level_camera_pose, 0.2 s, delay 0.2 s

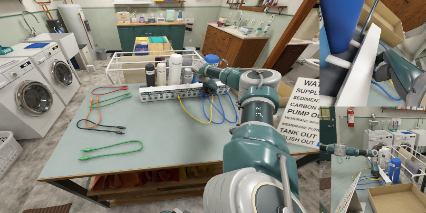R 312 480 636, -4 100 6, 100 4 0, 7, tips 13 37 124, 22 58 126, 7 59 125, -10 43 56, -22 42 51. Base. Head -36 43. Camera 1380, 0 68 73, 100 0 0
R578620409496600506600504500007t500500500i500500500m500500500r500500500l500500500 B500500500 E500500

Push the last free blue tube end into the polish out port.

R578620409496600506600504500013t500498500i500504499m500503500
